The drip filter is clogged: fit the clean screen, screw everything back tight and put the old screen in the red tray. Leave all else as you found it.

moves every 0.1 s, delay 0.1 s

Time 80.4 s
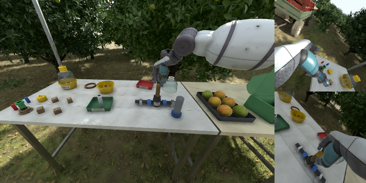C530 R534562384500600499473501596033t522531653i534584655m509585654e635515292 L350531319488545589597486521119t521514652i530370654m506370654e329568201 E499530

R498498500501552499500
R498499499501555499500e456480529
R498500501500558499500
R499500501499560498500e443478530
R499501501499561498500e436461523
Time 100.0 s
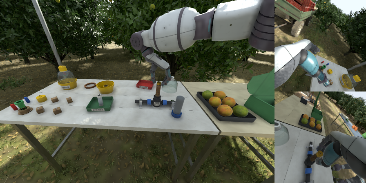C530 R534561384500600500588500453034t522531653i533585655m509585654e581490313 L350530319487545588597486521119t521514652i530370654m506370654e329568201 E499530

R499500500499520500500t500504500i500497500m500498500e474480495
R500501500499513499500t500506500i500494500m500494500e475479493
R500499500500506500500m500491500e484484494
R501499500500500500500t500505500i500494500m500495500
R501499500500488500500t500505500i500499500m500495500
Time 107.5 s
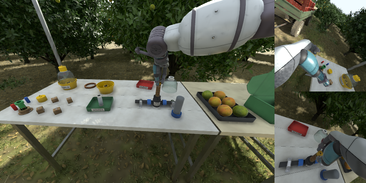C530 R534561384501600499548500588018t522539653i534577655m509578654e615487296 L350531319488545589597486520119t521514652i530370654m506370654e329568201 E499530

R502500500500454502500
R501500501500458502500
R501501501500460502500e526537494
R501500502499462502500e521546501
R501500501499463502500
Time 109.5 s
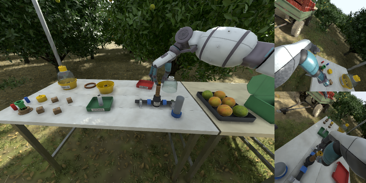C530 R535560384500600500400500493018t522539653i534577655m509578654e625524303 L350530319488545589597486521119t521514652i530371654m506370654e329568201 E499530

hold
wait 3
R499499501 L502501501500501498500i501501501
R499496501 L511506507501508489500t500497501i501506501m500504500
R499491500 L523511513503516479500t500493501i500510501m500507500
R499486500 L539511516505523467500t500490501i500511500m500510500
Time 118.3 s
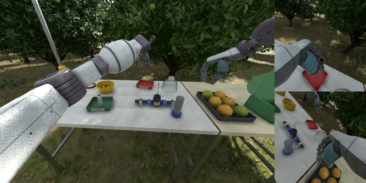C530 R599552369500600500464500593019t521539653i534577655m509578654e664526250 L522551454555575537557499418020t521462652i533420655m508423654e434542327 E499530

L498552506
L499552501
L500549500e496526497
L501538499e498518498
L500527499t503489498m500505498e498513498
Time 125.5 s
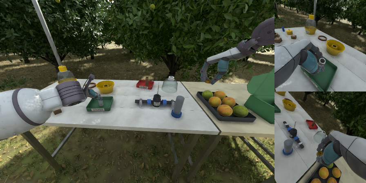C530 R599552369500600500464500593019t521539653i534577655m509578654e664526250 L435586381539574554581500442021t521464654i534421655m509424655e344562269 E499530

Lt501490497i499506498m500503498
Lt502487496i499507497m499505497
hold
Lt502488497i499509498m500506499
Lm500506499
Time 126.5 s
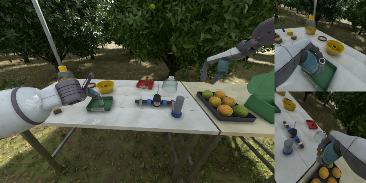C530 R599552369500600500464500593019t521539653i534577655m509578654e664526250 L435583381539574554581500442019t521463653i535422655m509425654e345562269 E499530

L501447500e503478510
L504438501e507477515
L510439501e509478519
L524445501500502501500e517480528
L539455502500503501500e526483537
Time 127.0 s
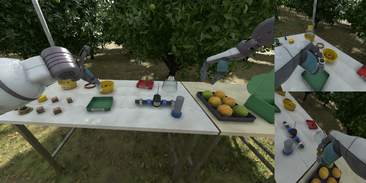C530 R599552369500600500464500593019t521539653i534577655m509578654e664526250 L438555381539574555581500442019t521463653i535422655m509425654e347551275 E499530

L552466502500504500500e533486542
L558477502500504500500e537489543
L561486502500505500500e539491541
L563490503500505500500e542492540
L563492503500505500500e544494538
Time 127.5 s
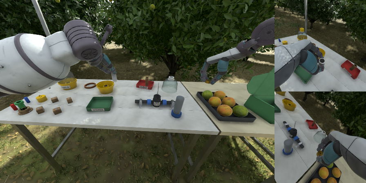C530 R599553369500600500464500593019t521539653i534577655m509578654e664526250 L466541381543575551577500436018t521463653i535422655m509425654e363545295 E499530

L564495502500505500500e545494535
L564497502501505500500e546494532
L564499502501505500500e546495529
L563502502500505499500e549498527
L563503502500505499500t503488497i498509497e549497524
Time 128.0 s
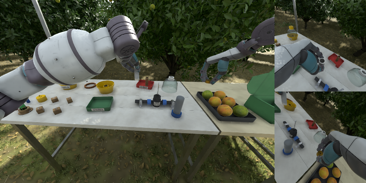C530 R599552369500600500464500593019t521539653i534577655m509578654e664527250 L500539382547575547571500429018t521463653i535422655m509425654e388541313 E499530

L562504502501505500500e548497521
L559504501501504500500e547497518
L548504500500503500500e537498513
L534503500500503499500
L517501501
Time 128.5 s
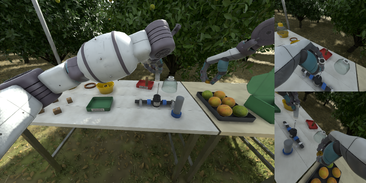C530 R599553370500600500464500593019t521539653i534577655m509578654e663526250 L529541383550575543565500424018t521463653i534422655m509425654e412540323 E499530

hold
hold
hold
L499501499498500503500
L499502499496500506500
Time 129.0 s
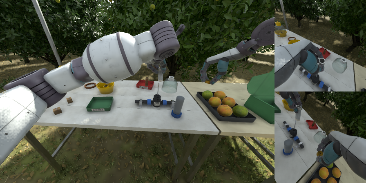C530 R599553370500600500464500593019t521539653i534577655m509578654e664527250 L532541383551574543565500424018t521463653i534422655m509425654e415540324 E499530

L499506500496500506500
L499511500497500505500
L499519500
L499524500e498510500
L499532500e495515499
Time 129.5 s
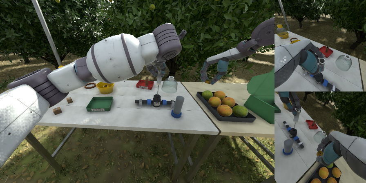C530 R599553370500600500464500593019t521539653i534577655m509578654e664526250 L531548383545581539565501424018t521463653i534422655m509425654e417540325 E499530

L499535500e494518498
L500534500e496518498
L500530499e496516498
L500521500
L501513500
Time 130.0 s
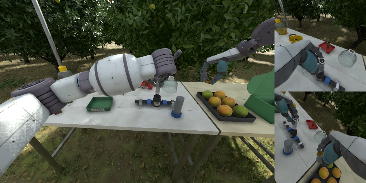C530 R599553370500600500464500593019t521539653i534577655m509578654e664527250 L531564383545580539565501424018t521463653i534422655m509425654e415548324 E499530

L500509500
L500508499
L500505500
hold
hold
Lt501494499i499505499m500502499
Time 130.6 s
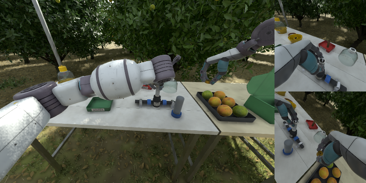C530 R599553370500600500464500593019t521539653i534577655m509578654e664527250 L531568383545580539565501424018t522463653i534422655m509426654e415551324 E499530

Lt499500500i500501500m500500501
Lt500501500i500499500m500499500
hold
Lt500501500i500499500m500498500
Li500499500m500498500
Lt500505500i500495500m500494500
Lt500510500i499491499m500489500
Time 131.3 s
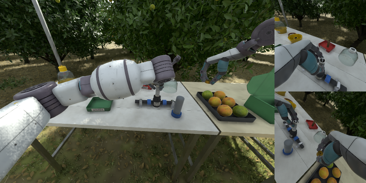C530 R599553370500600500464500593019t521539653i534577655m509578654e664527250 L531568383545580539565501424023t522465653i534420655m509423654e415552324 E499530

Lt500511500i499490499m500487500
Lt500507500
Lt500502500i500497500m500495500
hold
R491500502500495500500 L497491497
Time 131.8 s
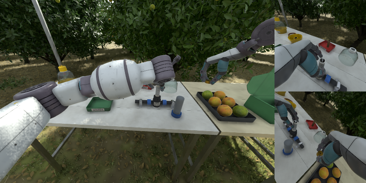C530 R599553370500600500464500593019t521539653i534577655m509578654e664527250 L531568383545580539565501424046t521476653i533409654m509409654e415552324 E499530

R475499506500486500500 L491476492e493486499
R457499509500477500500 L480465490500503500500t500503500i500496500m500496500e479482495
R445499511500470500500 L466465490500508499500t500507500i500493500m500493500e460485487
R439499513500466500500 L453472493500515499500t500506500e441494477
R438498514500465500500 L442482497500521498500e426504465
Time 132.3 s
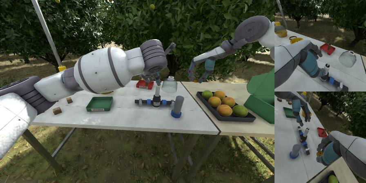C530 R580552374500600500434500575019t521539653i534577655m509578654e659524261 L521555378548580536559501419055t521480653i534404654m509404654e406546321 E499530

R438499514499465500500 L436489500500524498500e419511455
R438498514499465500500 L433491501500526497500e420512447
R438499514500465500500 L433490501500527497500e428510444
R439499514500466500500 L432490501500527496500e439508445
R447502512500470500500t502516495i498490497 L433489501500527496500
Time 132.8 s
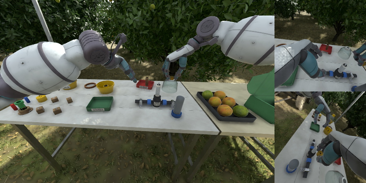C530 R548551381500600500402500521019t521539653i534577655m509578654e640522288 L489548377560579512519501402059t521482653i534402654m509402654e368549299 E499530

R463508508500479500500 L433490501499527496500
R481513505500488500500 L434490501499527497500
R494514502 L435490501499527497500
R500511500 L439490501499526497500e492506488
R501506499 L443491501499523497500e499503498
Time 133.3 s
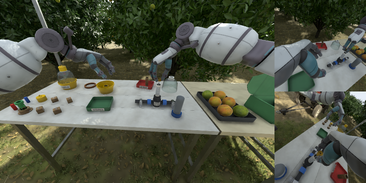C530 R534556385500600500400500493018t521539653i534577655m509578654e625524303 L456543376562576482472500404059t521482653i534402654m509402654e351553280 E499530

L453493501499519498500e503500504
R500500500t501511497i499493498m500496499 L467496501499514499500
Rt501510497 L482498501499509499500
L493500501
hold
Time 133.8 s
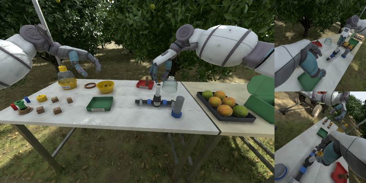C530 R535557384500600500400500494019t521539653i534577655m509579655e625525303 L437540376558574465448500415059t521482653i534402654m509402654e351554281 E499530

hold
hold
R501501499 L500500500
R502503499
R501504500
R500504500
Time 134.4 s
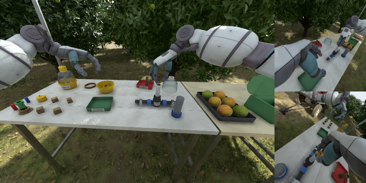C530 R535558384500600500400500494019t521539653i534577655m509579655e626525303 L437540376557574465448500415059t521482653i534402654m509402654e352554281 E499530

R500503500
R500503500
hold
hold
hold
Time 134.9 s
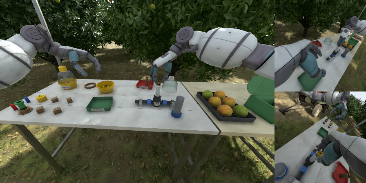C530 R535560384500600500400500494019t521539653i534577655m509579655e626526303 L437540376557574465448500415059t521482653i534402654m509402654e352554281 E499530

R500502500
R500504500
R500504500
R500503500
hold
hold
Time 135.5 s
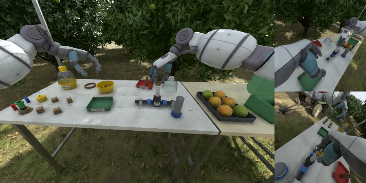C530 R535561384500600500400500494019t521539653i534577655m509579655e626527303 L437540376557574465448500415059t521482653i534402654m509402654e352554281 E499530

Rt502512497
R500500500
R500500500500503500500t502515496i498492497m500494498
R500499500500519500500t501511497i498493498m500496498e513490488
R500497500500537499500
R500497499501544500500t501513496
R500498500501543501500t502515496i498492497m499495498e521482476
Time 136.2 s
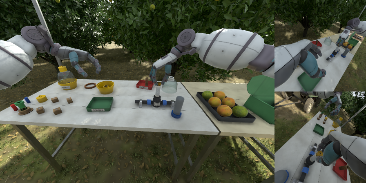C530 R535562384501600499402501520019t522538653i534577655m509578654e631525298 L437541376557574465448500415059t521482653i534402654m509402654e352554281 E499530

R500497500501540501500t502516495i498491497m499493498
R500497500501539501500
R500497500502539500500e504478489
R500497499501539500500i499491497e497485498
R499497500501540500500e494502507
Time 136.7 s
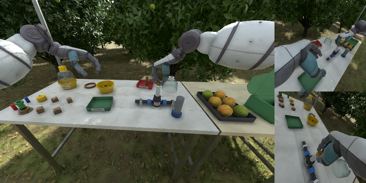C530 R535561384500600499440500580019t522539653i533577655m509578654e637514289 L437540376557574465448500415059t521482653i534402654m509402654e352554281 E499530

R499498500501541500500e489512515
R500497500501544500500
R499497500500549500500
R499497500500552500500e462480526
R499497500500554499500
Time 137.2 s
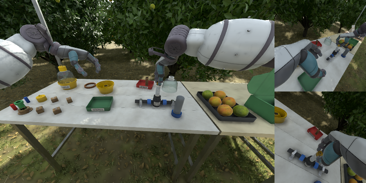C530 R534561383499600500513501599019t522539653i534577654m509578654e630514296 L437540376557574465448500415059t521482653i534402654m509402654e352554281 E499530

R499497500500555499500e449481530
R499498500500556499500e446475526
R499498500500556499500e443461518
R499498500499556499500e439453512
R500498500499556499500e440457508
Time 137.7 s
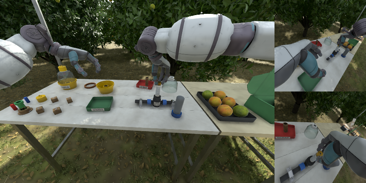C530 R534561384499600501590501544019t521538653i534577654m509577654e606502309 L437540376557574465448500415059t521482653i534402654m509402654e352554281 E499530

R500498500499556499500e444467506
R500497500499547499500e457484507
R500497500499526500500
R500497499500508500500
R500497499500501500500
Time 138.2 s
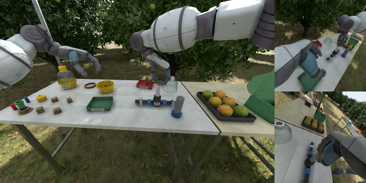C530 R534561384500600500593500463019t521539653i534577654m508578654e584489313 L437541376557574465448500415059t521482653i534402654m509402654e352554281 E499530

hold
hold
R500498499500501500500t501510498i499495499m500496499
R500498499500503500500t500502500i500499500m500499500
R500498499500501500500t500499500i500501500m500501500
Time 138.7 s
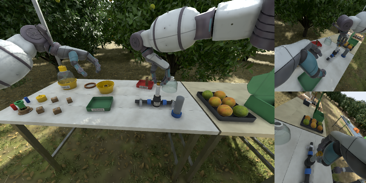C530 R534561384500600500592500461019t521538653i534577654m509578655e583490313 L437540376557574465448500415059t521482653i534402654m509402654e352554281 E499530

R500498499500494500500
R500499498500475500500t500500499i500501499m500501499e513490491
R500500498500457500500t500499500i500501500m500501500
R501499498500447500500t500496500i500504500m500504500e537487479
R502500499500444500500t500494500i499506500m500506500
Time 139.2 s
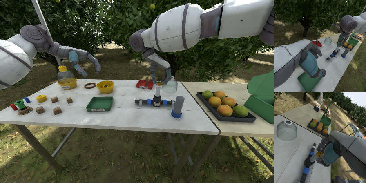C530 R534561384500600500600500491023t521536653i534580654m509580654e588487310 L437541376558574465448500415059t521482653i534402654m509402654e352554281 E499530

R501500499500444500500t500496500m500504500e554510480
R500501499500444500500i500502500e564533484
R501501500500444501500e567549485
R503501500500444501500
R503501500500446501500
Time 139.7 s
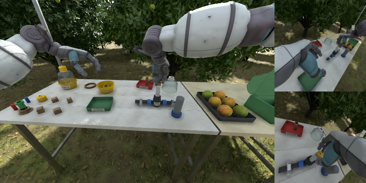C530 R534561384501600499561500579033t521531653i534585654m509584655e614496302 L437540376558574465448500415059t521482653i534402654m509402654e352554281 E499530

R502500499500448501500
R501501500500452501500t501500500e536525478
R501501501500455502500
R501501501500457502500e520521488
R501501501500459502500
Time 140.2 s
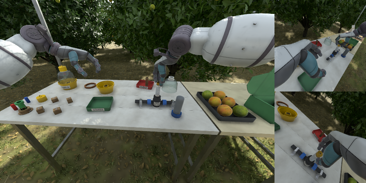C530 R535561384502600500476501597033t521531653i534585654m509584655e634510291 L437540376557574465448500415059t521482653i534402654m509402654e352554281 E499530

R501500501500460501500
R501501501499460501500e500519506
R500501502499460501500
R499501502499460501500
R499501501499458500500
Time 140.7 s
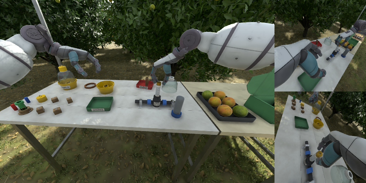C530 R535560384501600501418500557033t522531653i534585654m509584655e636520292 L437540376557574465448500415059t521482653i534402654m509402654e352554281 E499530

R500501501499455500500e473515528
R499501501499458500500t500502500i499498500m500497500
R499501501499473500500t500505500i499494500m500494500
Rt500509500i500491500
R500500499499500500500t500509500i500495500m500495500
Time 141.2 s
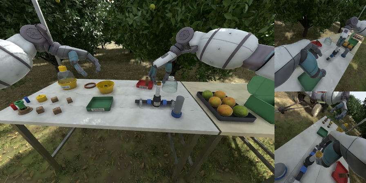C530 R535560384500600501400500493029t522533653i533582655m509582655e626527303 L437540376557574465448500415059t521482653i534402654m509402654e352554281 E499530

R500500499499510500500t500499500i500501500m500495500e506496495
R500501499499527500500t501503499i499498499m500498499
R500501499500541500500t502509497i499494498m500496498e527486475
R501499498501544500500t503517495i499491497m500494496
R501498498501542501500m500495498
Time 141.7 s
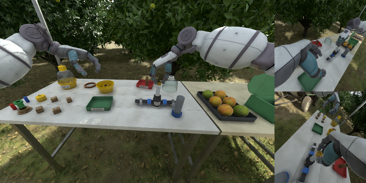C530 R535561384501600499403501524021t521537653i533579654m509577654e632524297 L437540376557574465448500415059t521482653i534402654m509402654e352553281 E499530

R500499498501540501500t503516496i499490498m500494498e514481481
R499499499501539501500t503515496
R499499498501539501500i498490497
R499499498501539500500e498490499
R499499499501541500500e493505509
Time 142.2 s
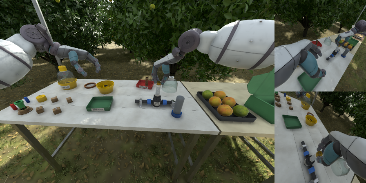C530 R535561384500600499443501582019t520538653i534578655m509576654e637514289 L437540376557574465448500415059t521482653i534402654m509402654e352554281 E499530

R499499499501542500500e487509516
R499499499501546500500
R498499499501550499500
R498499499501553499500e459481528
R498499500500555499500
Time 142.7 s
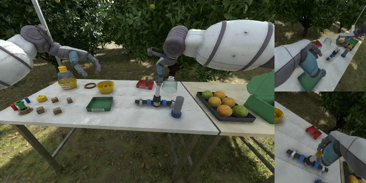C530 R535562384499600500519501598019t521539653i534579655m509576654e629515297 L437541376557574465448500415059t521482653i534402654m509402654e352554281 E499530

R498499500500556499500e448481530
R498499500500556499500e443465523
R498499501500556498500t504515496e441456516
R498499501499556498500e440456511
R499499501499556499500e441463509
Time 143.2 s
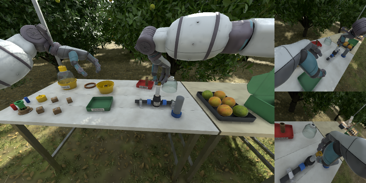C530 R534561383498600500592501538019t521538653i534578654m509576654e604500309 L437540376557574465448500415059t521482653i534402654m509402654e352554281 E499530

R500499501500556499500e446473508
R500499501500542499500e463488507
R500499501499521499500
hold
hold
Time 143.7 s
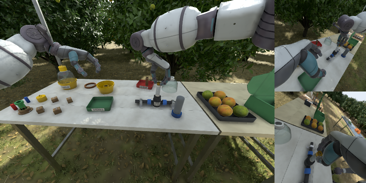C530 R534561384500600500593500463019t522538653i534579654m509576654e584490313 L437540376557574465448500415059t521482653i534402654m509402654e352554281 E499530

hold
R500499501500502500500t501507498i499495499m500498499
R501499501500503500500t500499500i499500500m500501500
R501499501500501500500i500501500
R500499501500494500500
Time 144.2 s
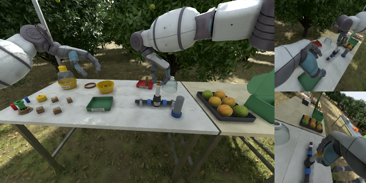C530 R534561384500600500592500460021t521536653i533579655m509576654e583490313 L437540376557574465448500415059t521482653i534402654m509402654e352554281 E499530

R500499500500475500500t501500500i500501500m500501500e512490491
R501500500500457500500t501499500i500502500m500502500
R501499499501447500500t501495500i500505500m500506500e536487480
R501500499500445500500t500494500m500508500
R500500498500444500500t500496500i500502500m500505500e554510480
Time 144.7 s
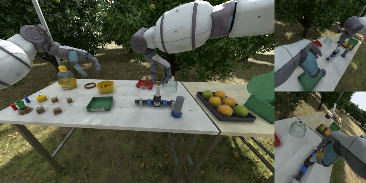C530 R534561384500600500598500521029t522533653i534583655m509581654e592486308 L437540376558574465448500415059t521482653i534402654m509402654e352554281 E499530

R500501499500444500500t499499500e563533484
R501501500500445501500e567550485
R503501500500445501500
R503501500500447501500
R501499499500449501500e544524474
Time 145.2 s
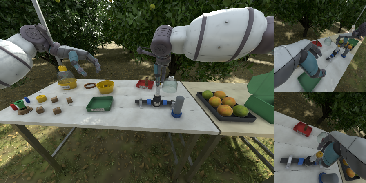C530 R534561384502600499535500594034t521531653i534584655m509585654e620501299 L437540376557574465448500415059t521482653i534402654m509402654e351554281 E499530

R501500500500452502500
R501500500500455502500
R502502501499457502500e519521489
R501501502499459501500
R500500502499460501500
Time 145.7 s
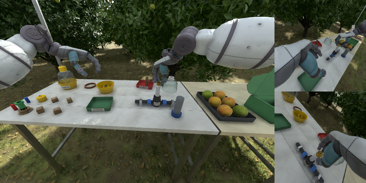C530 R535561384502600500455500589034t521531653i534584655m509585654e636512290 L437540376557574465448500415059t521482653i534402654m509402654e351554281 E499530

R500501501499461501500
R500501501499461502500e495521511
R500501501498460501500 L500500500
R500501501498458500500e481517522
R499501501498455500500
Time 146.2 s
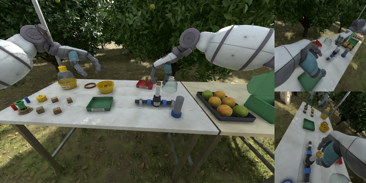C530 R535561384501600501407500538034t521531653i534584655m509585654e635522294 L437540376557574465448500415059t521482653i534402654m509402654e351554281 E499530

R499500501498459500500t500503500i500497500m500498500e471512527
R499500501498474500500t500506500i500495500m500494500
R499500500t500509500i500495500m500491500
R500500499499500500500t500504500i500495500m500495500
R500500499499510500500t500498500i500495500m500495500
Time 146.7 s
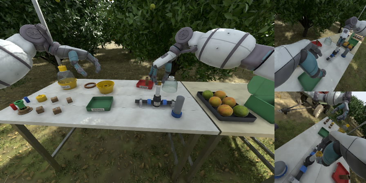C530 R535560384500600501400500491022t521537653i534580655m509578654e626527303 L437540376557574465448500415059t521482653i534402654m509402654e352554281 E499530

R500501499499527500500t501504499i499497499m500499499e519491483
R500500499500541500500t502512497i499496498m500496498
R501499498501544501500t502519495i499494498m500494497
R501499498501542501500i499493498e521483476
R500499499501540501500i499492498m500492497
